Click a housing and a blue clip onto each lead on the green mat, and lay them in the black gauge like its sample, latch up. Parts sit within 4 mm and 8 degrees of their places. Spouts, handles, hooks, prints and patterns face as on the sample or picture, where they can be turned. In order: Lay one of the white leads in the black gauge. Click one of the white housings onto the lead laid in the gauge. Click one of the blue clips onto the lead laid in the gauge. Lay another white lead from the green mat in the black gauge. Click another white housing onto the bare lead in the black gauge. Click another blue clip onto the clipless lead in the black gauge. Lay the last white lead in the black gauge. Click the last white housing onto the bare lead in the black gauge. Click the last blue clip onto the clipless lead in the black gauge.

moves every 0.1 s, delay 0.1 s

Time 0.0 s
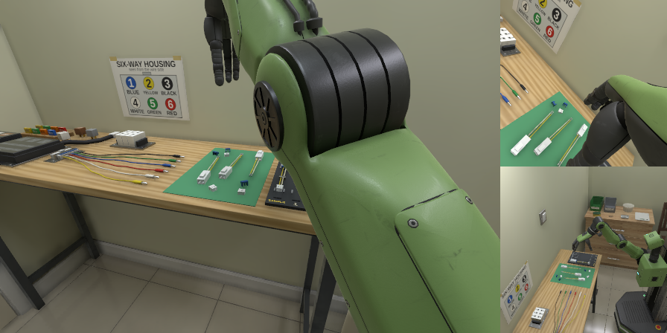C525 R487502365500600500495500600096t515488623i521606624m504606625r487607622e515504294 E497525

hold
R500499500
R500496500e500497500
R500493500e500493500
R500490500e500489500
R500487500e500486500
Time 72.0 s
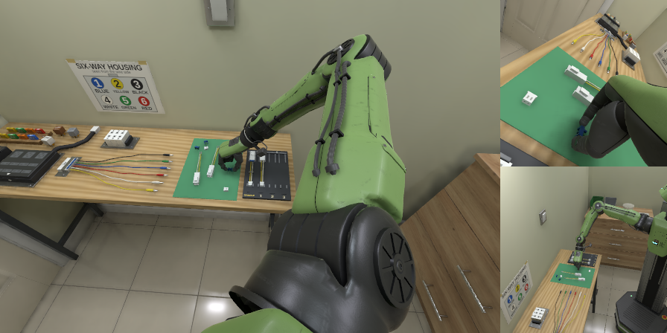C548 R483641378495600501400495506010t515530624i515566625m507544564r490543556e549541350 E445548

Rm500500507r500498508
Rt500498500m500498504
Rm500499504r500500504
Rm499500502
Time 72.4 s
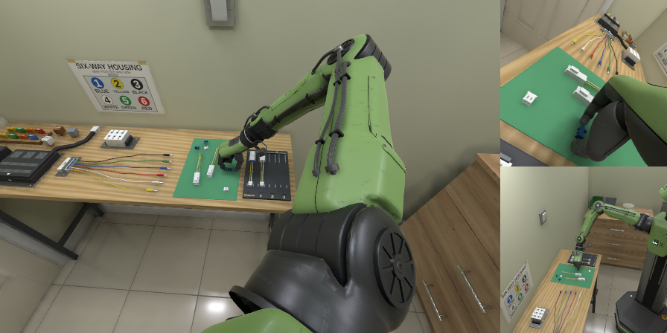C548 R483641378495600502400495506013t515527624i515567625m507542572r490540565e549541350 E445548

Rm499500502r500500502
Rm500501502
Rt500501500
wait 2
R500498500
R500491500e500492500
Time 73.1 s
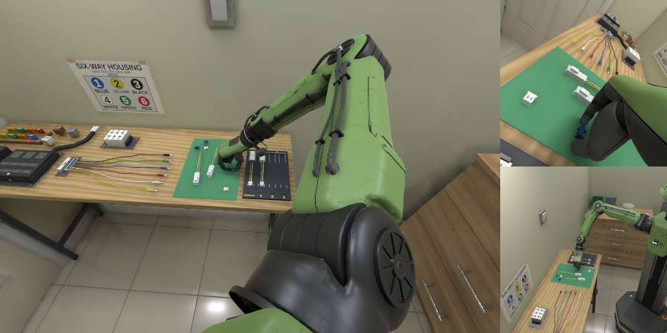C548 R483641378495600501400495506012t515527624i515567625m507543574r490540566e549541350 E445548

R500482500e500483500
R500476499e500478500
R500476499e500477500
R500480499e500480500
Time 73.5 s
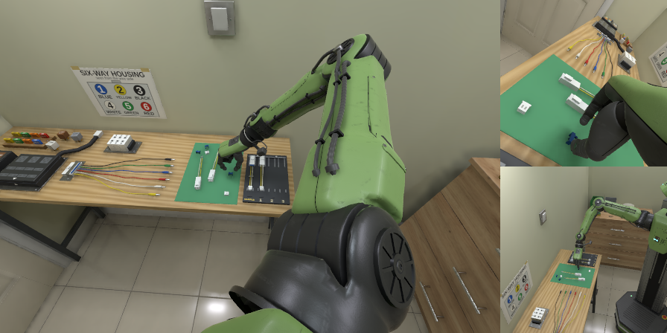C548 R483641378495600502400495506012t515527624i515567625m507543574r490540566e549541350 E445548

R501487500e500487500
hold
R500500500
hold
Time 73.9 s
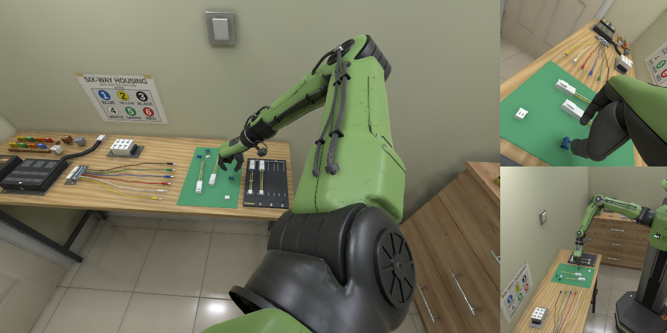C548 R483641378495600502400495506012t515527624i515567625m507543574r490540566e549541350 E445548

hold
hold
R498500500499500498500t500498500i500501500
R496500500498501495500
hold
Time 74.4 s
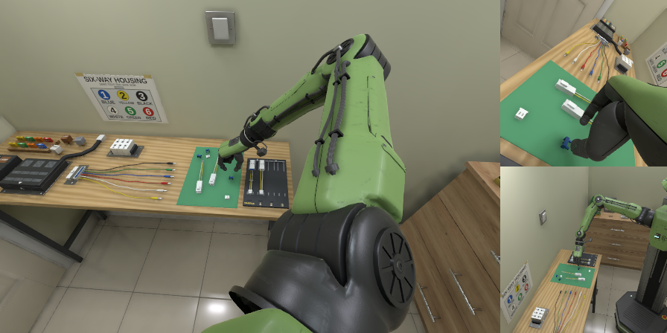C548 R482641378497600500400497506014t515527624i516567625m507543574r490540566e546539351 E445548

hold
hold
hold
hold
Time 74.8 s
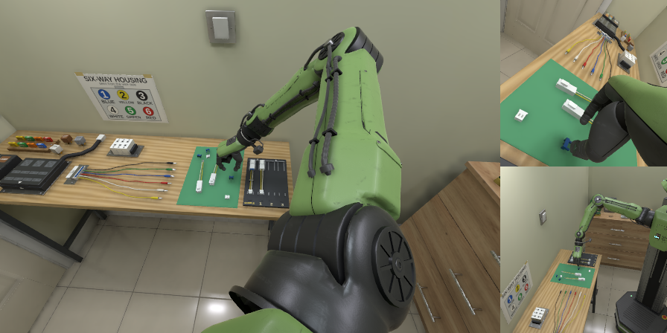C548 R482641378500600500400500507015t515526624i516568625m507544574r490540566e545538351 E445548

R499500499
R500505499e499504500
R500513499e499512500
R500521500e499520500
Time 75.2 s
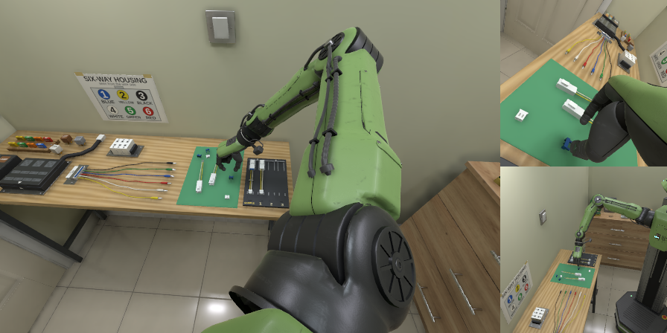C548 R482641378500600500400500507015t515526624i516568625m507544574r490540566e545538351 E445548

R499524501e499522500
R499522501e499522500
R499516500e500517500
R500507500
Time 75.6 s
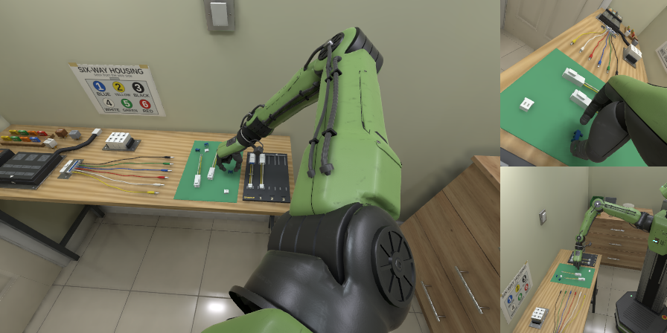C548 R482641378500600500400500507015t515526624i516568625m507544574r490540566e545539351 E445548

hold
hold
R500500499
hold
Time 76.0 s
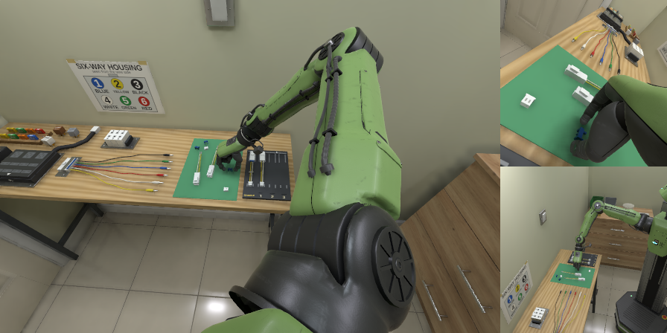C548 R482641378500600500400500507015t515526624i516568625m507544574r490540566e545538351 E445548

Rt500504500i499496500
Rt500505500
Rt500505500i500495500
Rt500504500i501495500
Rt500504500i501495500
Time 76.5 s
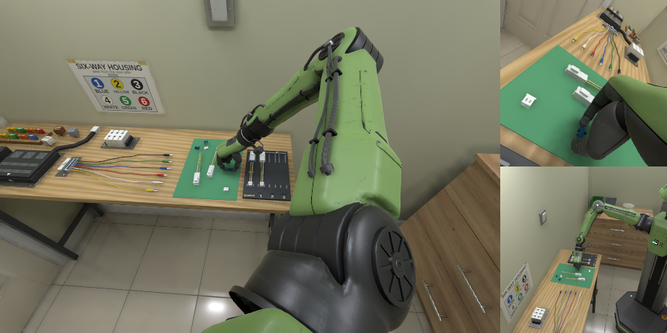C548 R482641378500600500400500507008t515531624i515563625m507544574r490540566e545538351 E445548

Rt500504500i501495500
Rt500501500i500499500
Rt500504498i500495498r500500499
Rt501509497i501491496m500500497r500500497
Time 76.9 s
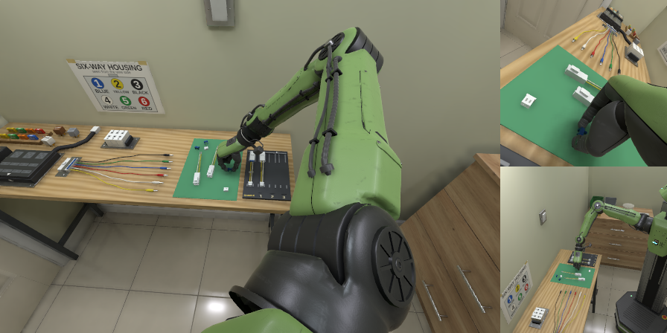C548 R482641378500600500400500507005t515532625i516560626m507544574r490540566e545538351 E445548

Rt501511496i502489496
Rt501511497m500500497r500500497
Rm500500497r500500497
Rm500500497
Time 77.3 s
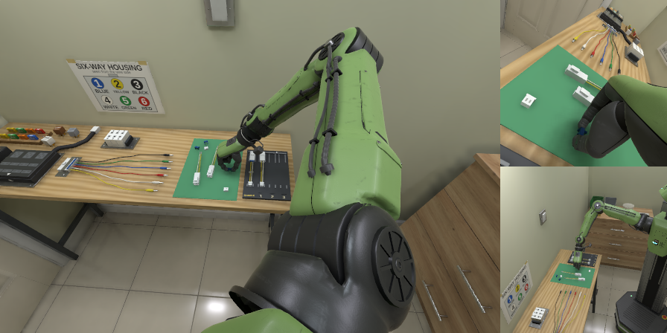C548 R482641378500600500400500507003t515533624i516559625m507544571r490541563e545538351 E445548

Rm500500497r500500497
hold
Rm500500497r500501497
R500496500e499495500
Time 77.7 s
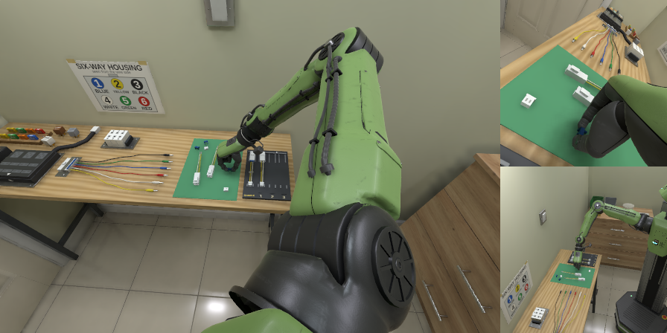C548 R482641378500600500400500507003t515533624i516559625m507544567r490541559e545538351 E445548

R500488500m500500497r500501498e499488500
R500479500e500481500
R500473499t502510497m500501498r500501498e500477500
R501472499e500476500
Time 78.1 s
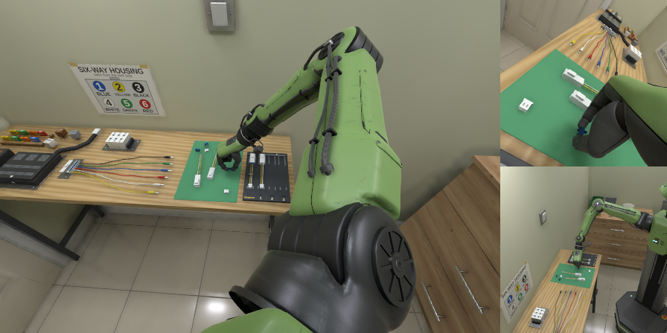C548 R482641378499600500400499507003t515533624i516559625m507544564r490542557e545537351 E445548

R501474499e500477500
R501475499e500477500
R501476499e500477500
R501481499e499478500
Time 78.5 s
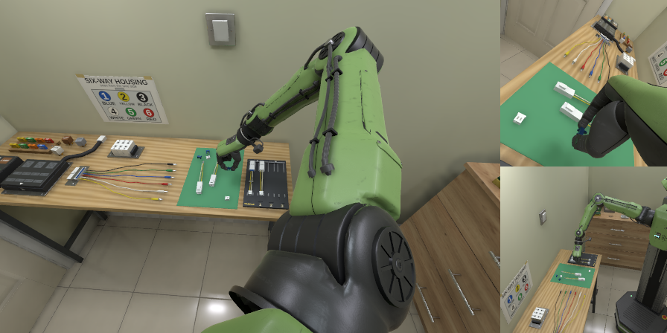C548 R482640378499600499400499507004t516533624i516559625m507545563r490543555e545537351 E445548

R501489498e499487500
R501497499
hold
hold
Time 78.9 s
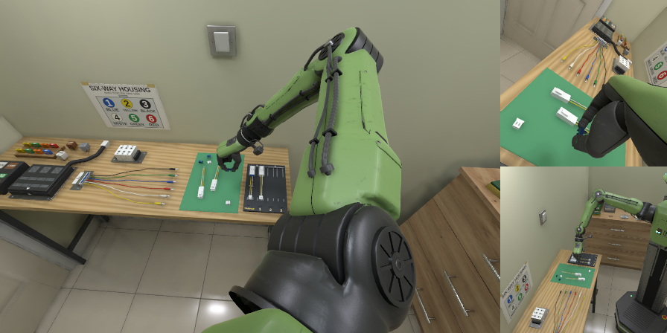C548 R482641378500600500400500507004t516533624i516559625m507545563r490543555e545539351 E445548

hold
R506503500499500500500
R515508499498499501500
R525514499497498502500
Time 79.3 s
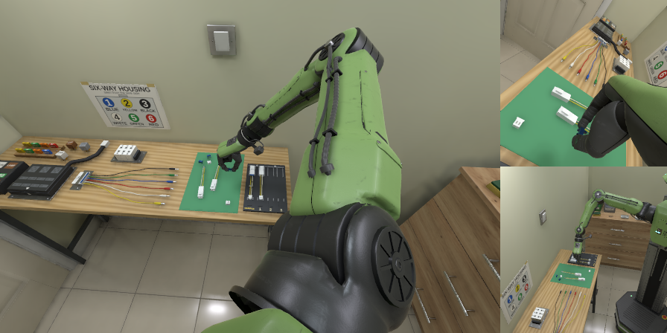C548 R484642378499600499400500507004t516533624i516559625m507545563r490543555e547540350 E445548

R531516498496497502500
R536518498496496503500
R538518497497497503500
R536516496497497502500
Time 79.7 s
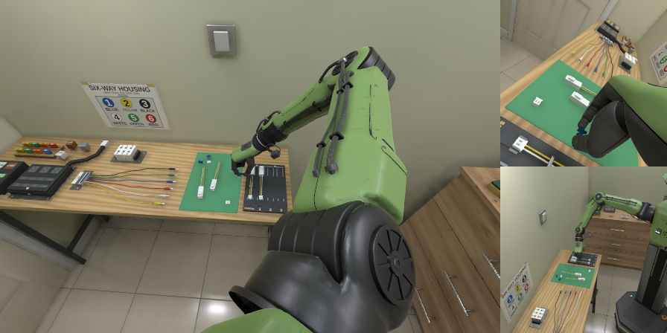C548 R498649377495600493400496502004t516533624i516559625m507545563r490543555e557549347 E445548

R531513496498497502500
R525510496498498502500
R518507497
R509503498
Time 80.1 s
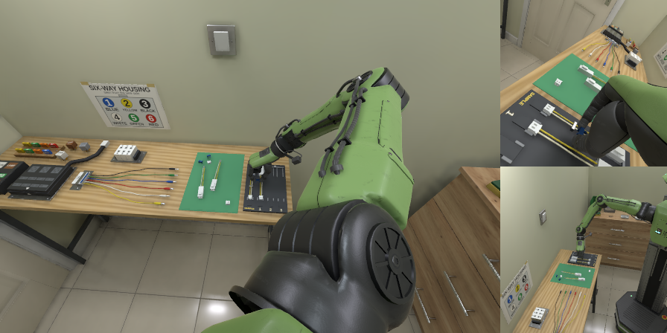C548 R510654375492599490400492499004t516533624i516559625m507545563r490543555e562554344 E445548

hold
R500500500
hold
hold
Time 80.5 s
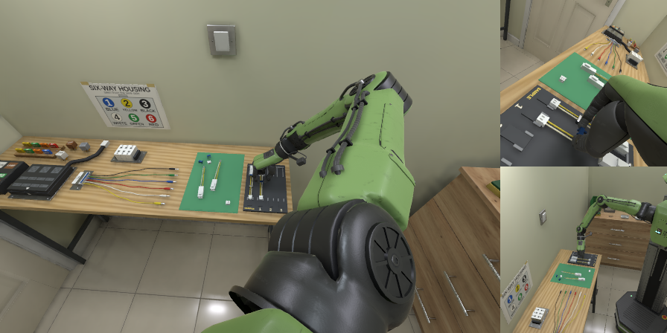C548 R511655375492599490400492499004t516533624i516559625m507545563r490543555e563554344 E445548

R500504500e500504500
R499510500e500510500
R499512500e500513500
R499508500e500509500
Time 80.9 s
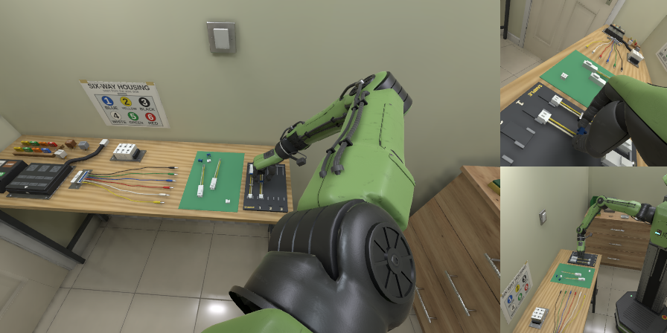C548 R511655375493599490400492499004t516533624i516559625m507545563r490543555e562554344 E445548

R500503500
hold
hold
hold
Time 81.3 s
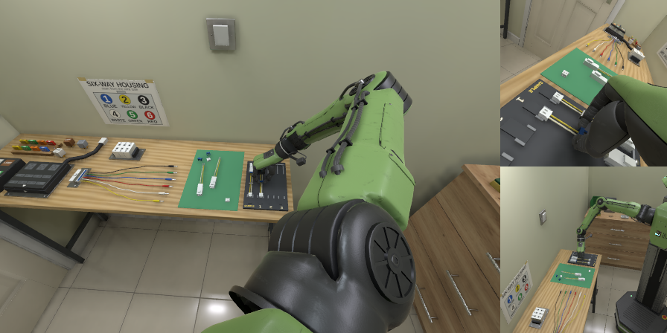C548 R511655375493599490400492499004t516533624i516559625m507545563r490543555e562554344 E445548

hold
R500501505502501499500
R500501510504502499500
R500501513506503498500
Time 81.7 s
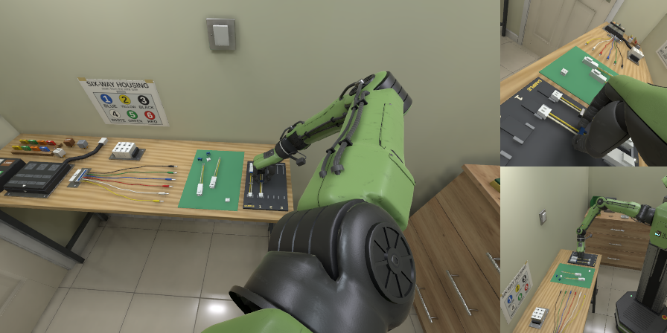C548 R511655377493600493400493500004t516533624i516559625m507545563r490543555e562554344 E445548

R500501514506504498500
R500501513506504498500
R500502511505503498500
R500502507504502499500
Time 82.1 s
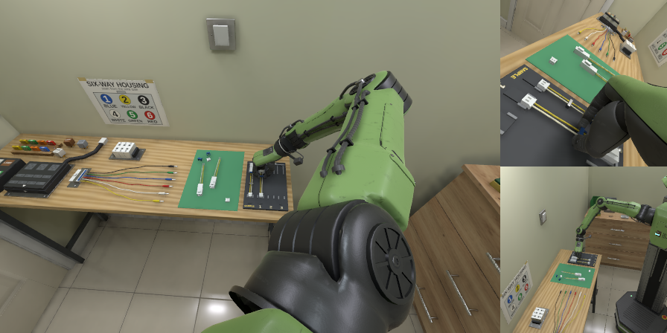C548 R512656383496600501400496505004t516533624i516559625m507545563r490543555e562554344 E445548

R500501505504502499500
R500501503
R500501503502501500500
R500500504502501500500
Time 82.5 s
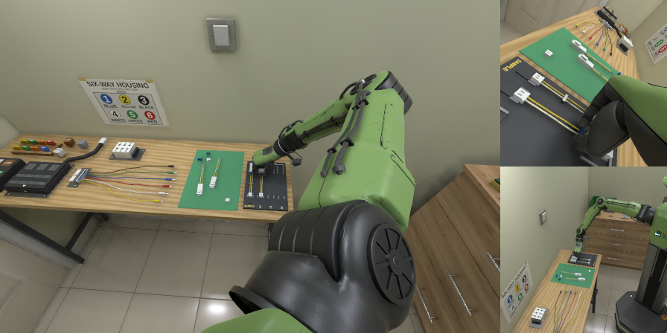C548 R512656385497600506400497507003t516533624i516559625m507545563r490543555e563554344 E445548

R501500504
hold
R500500501
hold
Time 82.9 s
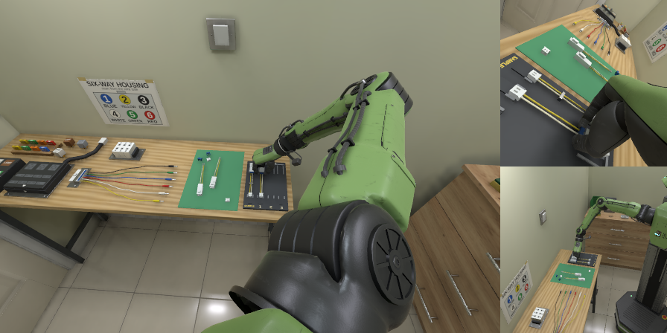C548 R512656386497600507400497508003t516533624i516559625m507545563r490543555e563554344 E445548

hold
Rt500508498i501493498
Rt500503499i500498499
Rt500499500i500501500
Rt500498500i500502500
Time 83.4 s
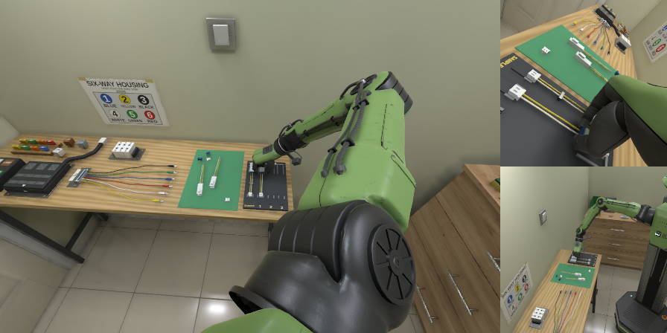C548 R512656386497600507400497508005t516533624i516560625m507545563r490543555e563554344 E445548

hold
hold
hold
Rt501499500
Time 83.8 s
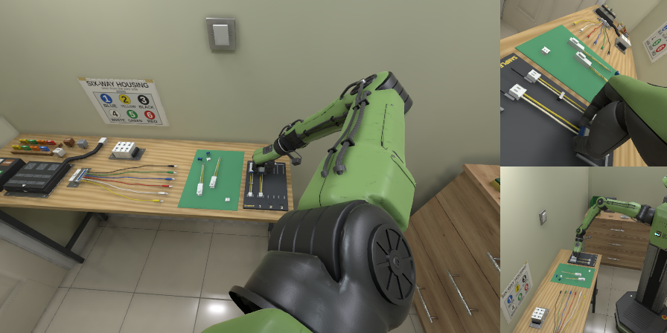C548 R512656386497600507400497508007t516532624i516562625m507545563r490543555e563554344 E445548

hold
hold
hold
hold
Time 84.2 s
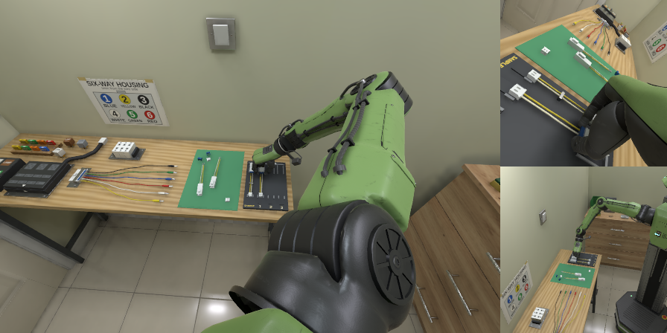C548 R512656386497600507400497508007t516531624i516562625m507545563r490543555e563554344 E445548

R499498497498499501500t500499500
R499496494496497501500
R499496494496497501500i500501500m500500502r500499503
R499498495497499501500t499500500i499502500m500501504r500499505
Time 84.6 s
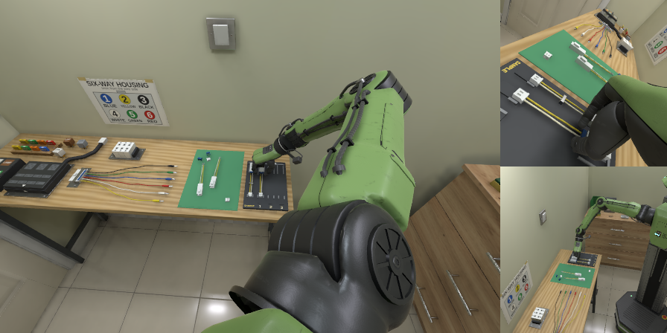C548 R511655384496600503400496505008t516530624i516562625m507545563r490543556e562554344 E445548

R500499497m500500505r500500506
Rr500499506
Rm499497505r500499505
Rm499498504
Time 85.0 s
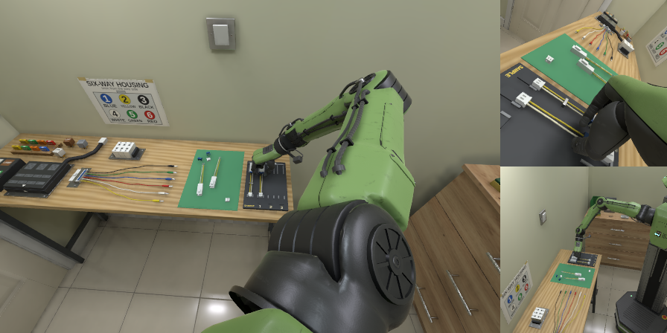C548 R511655383495600501400495505009t515530624i515564625m507544569r490541564e562554344 E445548

Rt500503500i500497500m500500505r500499502
Ri500496500m500501503
Ri500496500r500500501
Rt500503500i501496500
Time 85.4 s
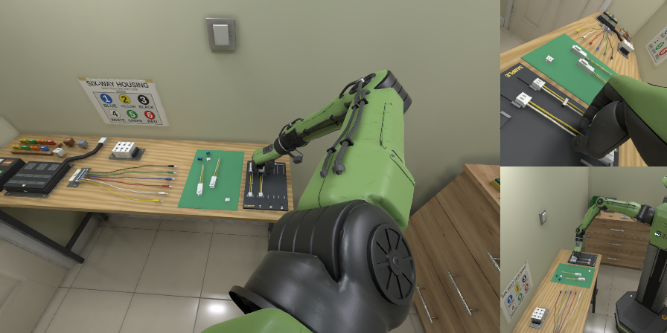C548 R511655383495600501400495505004t515533624i516560625m506544574r490540566e562554344 E445548

Ri501496500
Rt499503500i500496500
Ri500496500
Rt499503500i500495500
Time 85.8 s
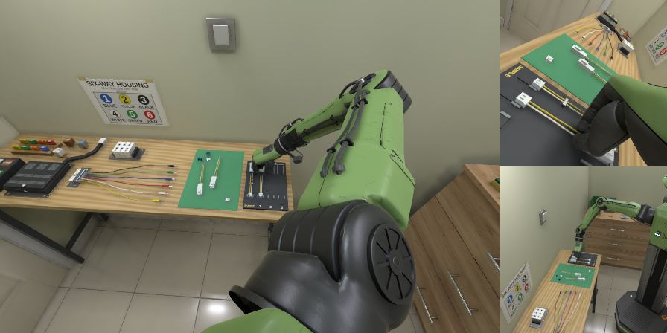C548 R511655383495600501400495505000t515536624i516556626m506544574r490540566e562554344 E445548

Rt500503501i500495500
Rt500503501
Rt501500500
Rt501506497i501492497m500500499r500500499
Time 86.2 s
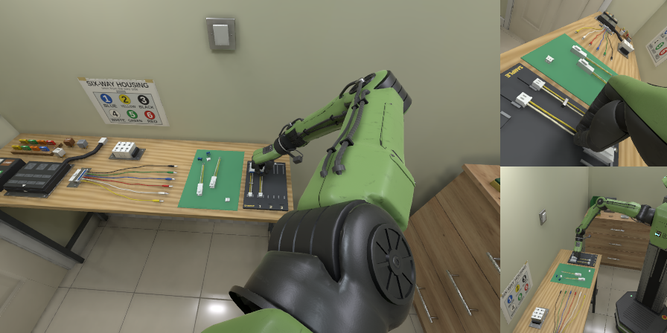C548 R511655384495600501400495505000t515538625i516552626m506544574r490540566e562554345 E445548

Rm500500497r500500497
Rt501508498i502491497
Rt501509498m500500497r500500497
Rt501510497i502490496m500500497r500500497
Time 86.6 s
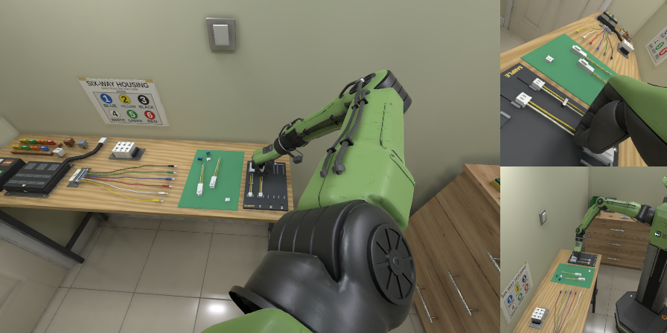C548 R511655384495600501400495505000t515539624i518550625m506544571r490540563e562554344 E445548

Rt501512497i501489496m500500497
Rt501513496i501488495m500500497r500501498
R500500502501500499500t501514495i502487495
R500501504503501499500t502515494i503486494
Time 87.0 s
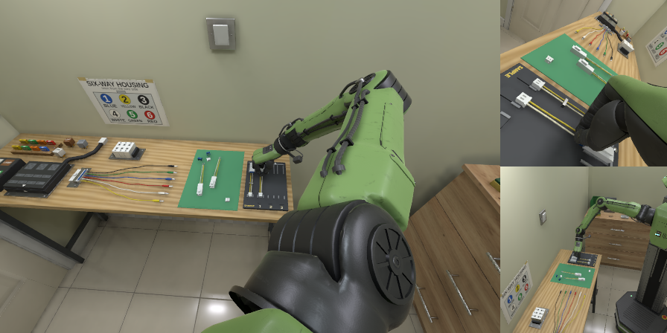C548 R511655384496600501400496505000t515540624i517550625m506544567r490541560e562553345 E445548

R500501505503502499500t502516494i503485494m500500501
R501501505503502499500t502517493i503484493m500500501
R501502505t501519493i503483492
R501502505502501499500t500518493
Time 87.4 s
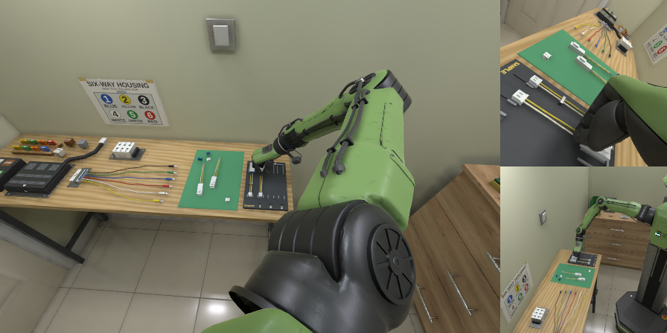C547 R511655385497600505400496507000t517540624i517549625m506544568r490541560e562554345 E445548

R501502505t500521492i503481491m500500499
Rt500522491i503479490r500500499
R501502504501500500500t500523490
Ri504477489
Rt500524490
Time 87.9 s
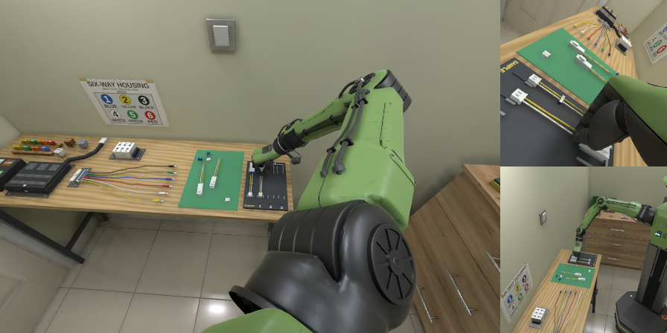C547 R511655386497600506400497507000t518540624i517549625m506544567r490541559e562554345 E445548

R501501502499499501500t500517493i503485493m500500501r500500501
R501500499497498501500t498503498i500500499m500500505r500499504
R501499497496498501500t498494500i499510501m500500506r500499506
R500498496497498501500t499492500i499510500m500500506r500499505
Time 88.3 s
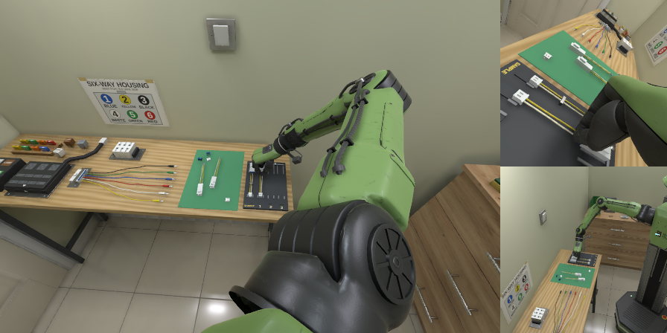C548 R511655384496600502400496505000t516540624i517553625m506544571r490540563e562553344 E445548

R500497496498499501500t499493501m500500503
R500497497498499501500i499504500
hold
hold
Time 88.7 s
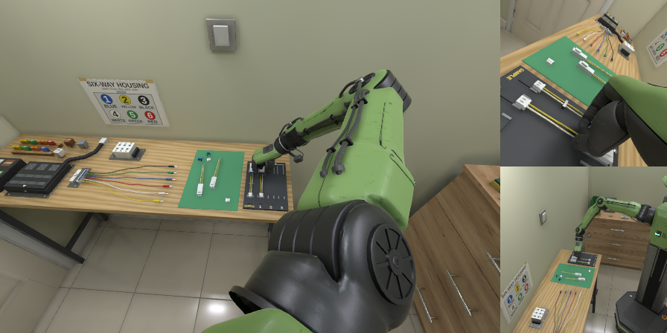C548 R511654383495600499400495504004t515532625i516560625m506544574r490540566e562553345 E445548

hold
hold
R500499499
R500495499e500496500
R500488500e500489500
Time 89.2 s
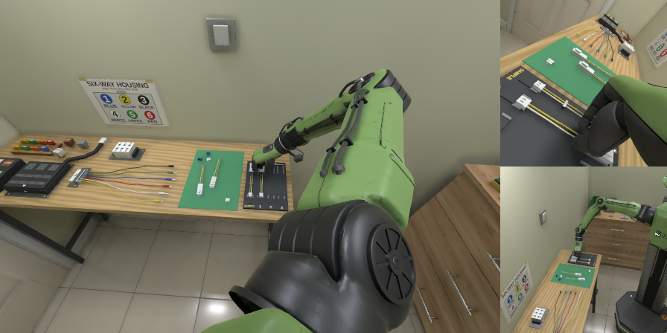C548 R511654383495600499400495504004t515532625i516560625m506544574r490540566e562553345 E445548

R500480500e500482500
R500474499e499478500
R500470498e499475501
R500472499e499476501
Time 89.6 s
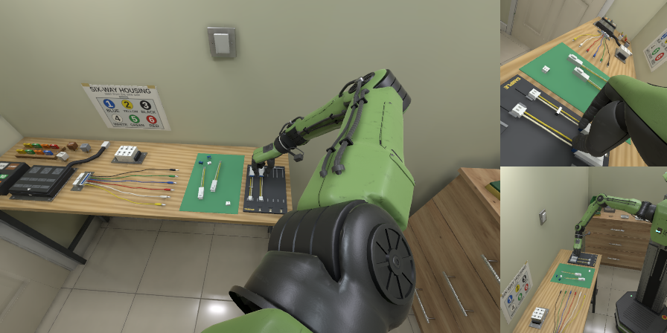C548 R511653383494600499400494503004t515532625i516560625m506544574r490540566e562552345 E445548

R500474498e500477500
R501475498e500478500
R501475498e500478500
R501478498e501479499
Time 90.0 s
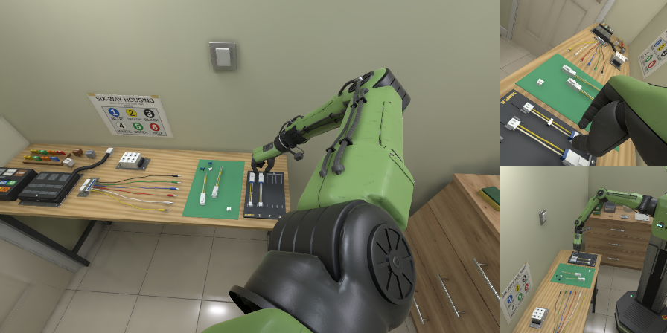C548 R511653383494600498400494503004t515532625i516560625m506544574r490540566e561552345 E445548

R501485498e502482499
R500493498
hold
hold
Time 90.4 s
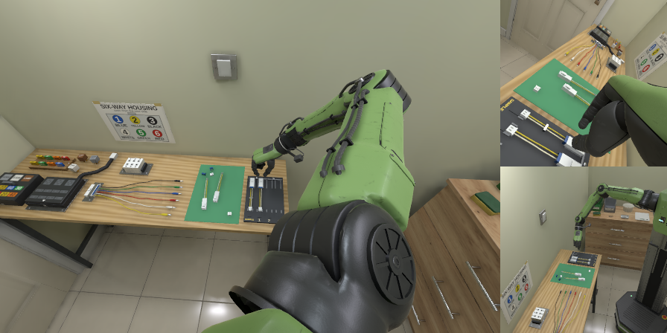C548 R511654383495600499400495504004t515532625i516560625m506544574r490540566e562553345 E445548

hold
hold
B500500502
B500500513
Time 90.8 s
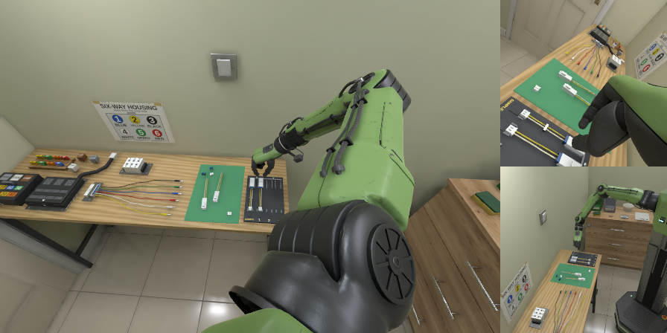C548 R511654383495600499400495504004t515532625i516560625m506544574r490540566e562553345 E445548

B500500530
B500500545
B500500550
R498499499 B500500542
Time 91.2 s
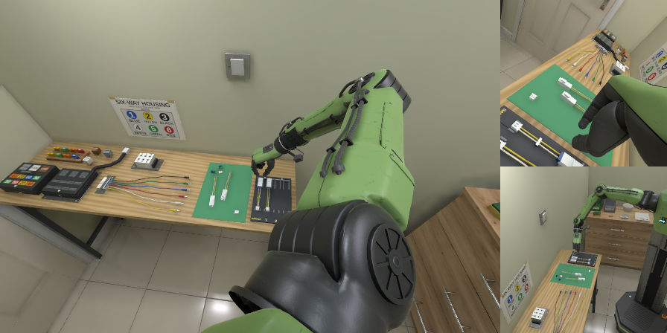C548 R511654383495600499400495504004t515532625i516560625m506544574r490540566e559553345 E445548

B500500524
R502500499
R503500500
hold
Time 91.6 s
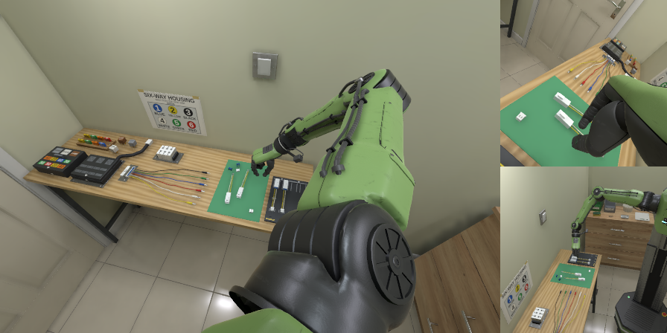C548 R511654383495600499400495504004t515532625i516560625m506544574r490540566e562553345 E445548

hold
R499500500
hold
hold
